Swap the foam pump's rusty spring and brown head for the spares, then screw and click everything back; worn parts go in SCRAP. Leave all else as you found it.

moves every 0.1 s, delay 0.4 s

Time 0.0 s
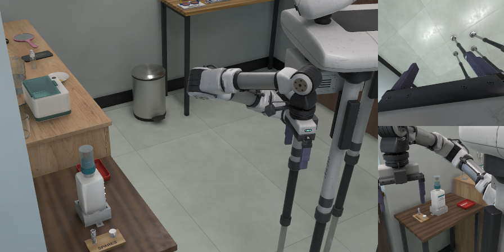C532 R577700538500600499484501599110e514673594

hold
B503499498
B511495492
B523490483
B534484474
B544479467
B551475462
B556473458
B560471455
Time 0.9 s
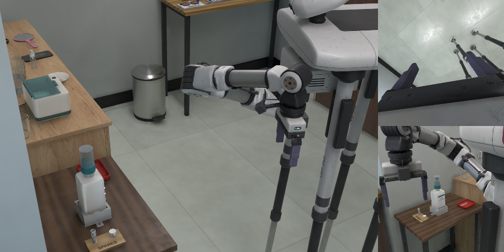C532 R561700545500600500490500599110e504673602

B561471453
B560471454
B556473457
B551475462
B543479467
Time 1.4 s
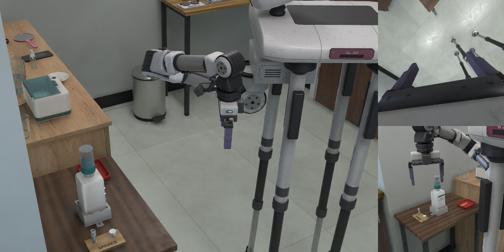C532 R521700568500600500504500600110e470673635

B534484474
B523489482
B512495490
hold
hold
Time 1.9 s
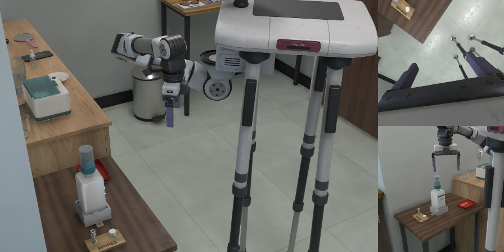C532 R487700595500600499517501599110e445673668

hold
hold
hold
hold
hold
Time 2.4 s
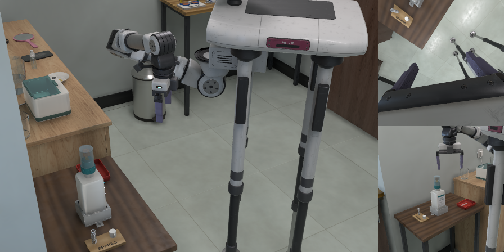C532 R483700598500600499519501598110e442673672

R499500500
R496501497500498500500
R491502494500496499500e500500501
R484504490500493498500e500499502
R477505487500491498500e500500503
R470507484499488498500e500501502
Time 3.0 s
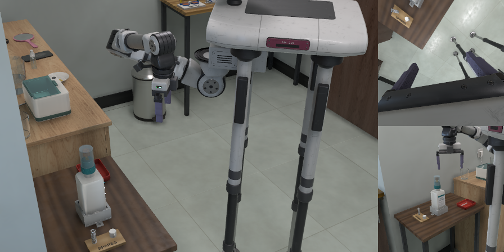C532 R482700597500600499517501599110e442673672

R463510484499487498500e500501503
R456512484499485498500e499501503
R451514486499484499500e499501503
R447516489498484500500e499501504
R444517494498484501500e499502505
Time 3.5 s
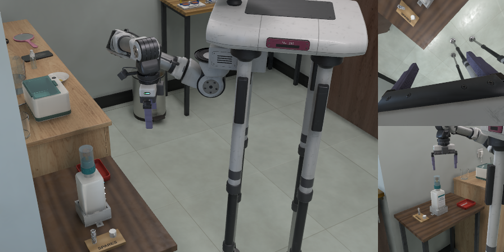C532 R467704590504600499498501600110e442673673

R443517498499484502500e500501505
R444517502499485503500e500500504
R448516505500486503500e500500504
R454514508500488503500e500500504
R462512508501490503500e500500503
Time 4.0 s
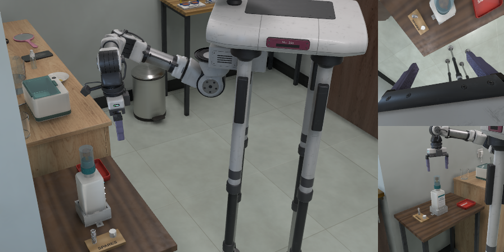C532 R442711586505600499472503596110e442674674

R471509508501493503500e500500502
R481505505500495502500e500500502
R490502503
hold
hold
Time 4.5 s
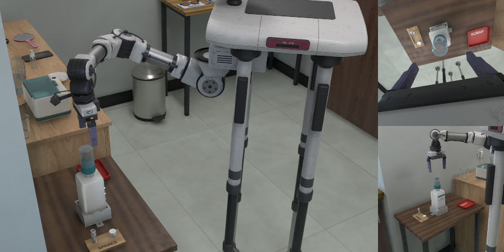C532 R419719590500600500452500588110e442675676

hold
hold
hold
R501500499
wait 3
R503505496500500500460
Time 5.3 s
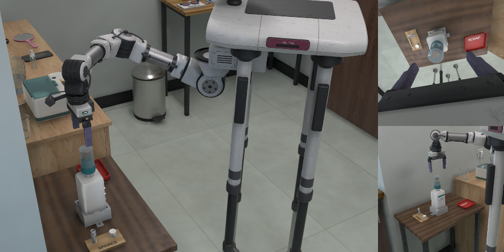C532 R417719591500600500451500587110e442675676

R506511492
R506522492
R503531494
R501537498
R501537499
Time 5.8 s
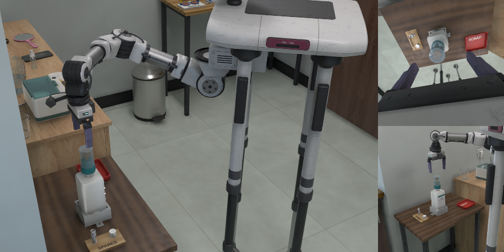C532 R419721589500600500451500587110e441676675

R500527500
R500515500
hold
hold
hold
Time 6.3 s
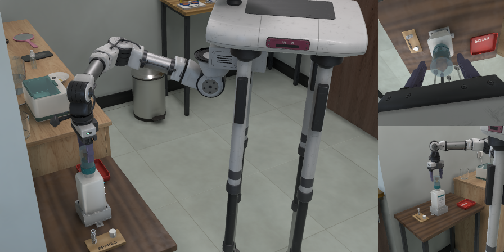C532 R420737587500600500451500587070e438683675

R500500501500500500469
hold
R500500500
hold
hold
hold
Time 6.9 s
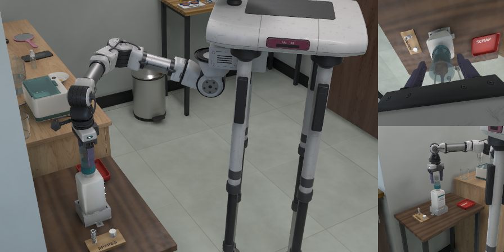C532 R420739587500600500451500587070e438684676

hold
hold
R500500500500500500493
R500500500500500500504
hold
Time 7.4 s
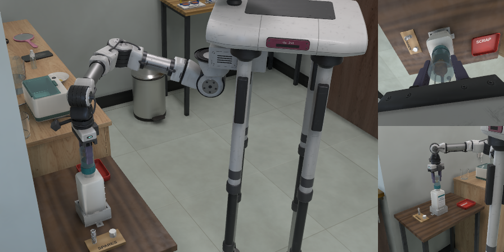C532 R419739587500600500452500587045e438684676

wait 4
R500498499
R500496499501497500500
R500496500501482500500
R500497500500468500500
R500497500499465500500
R500497500500472499500
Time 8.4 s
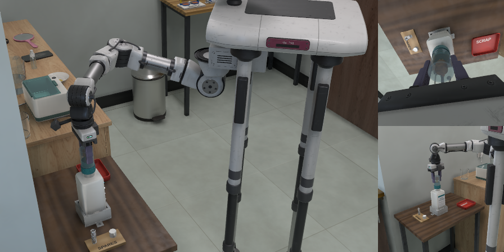C532 R420738587500600500450500587045e438683675

R500498500500484499500
R500499499500494500500
hold
hold
R500489500
